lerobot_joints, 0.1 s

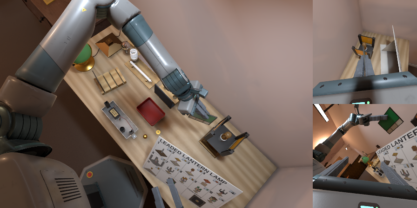R joints -15 17 3 121 -74 76 -15, 366 -84 1094, 13 99 4, 51 -3 -86, 128. L joints 105 38 -124 114 -121 29 47, 652 81 1143, 42 -48 -77, -75 -66 1, 4. Torso joints 912. Base. Camera 334 -28 1927, 19 29 -94, 89 -46 3
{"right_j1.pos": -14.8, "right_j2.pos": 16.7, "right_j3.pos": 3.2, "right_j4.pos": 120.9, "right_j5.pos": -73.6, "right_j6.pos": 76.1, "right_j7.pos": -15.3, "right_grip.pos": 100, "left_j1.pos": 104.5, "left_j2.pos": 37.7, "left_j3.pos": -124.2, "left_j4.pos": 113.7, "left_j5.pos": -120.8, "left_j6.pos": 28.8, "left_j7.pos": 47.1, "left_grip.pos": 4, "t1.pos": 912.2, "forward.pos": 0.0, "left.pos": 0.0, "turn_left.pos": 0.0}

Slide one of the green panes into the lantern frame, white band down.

{"right_j1.pos": -14.8, "right_j2.pos": 16.7, "right_j3.pos": 3.2, "right_j4.pos": 120.9, "right_j5.pos": -73.6, "right_j6.pos": 76.2, "right_j7.pos": -15.3, "right_grip.pos": 100, "left_j1.pos": 105.9, "left_j2.pos": 31.6, "left_j3.pos": -126.1, "left_j4.pos": 105.6, "left_j5.pos": -98.2, "left_j6.pos": 21.2, "left_j7.pos": 20.2, "left_grip.pos": 0, "t1.pos": 912.0, "forward.pos": -0.1, "left.pos": 0.1, "turn_left.pos": 0.0}
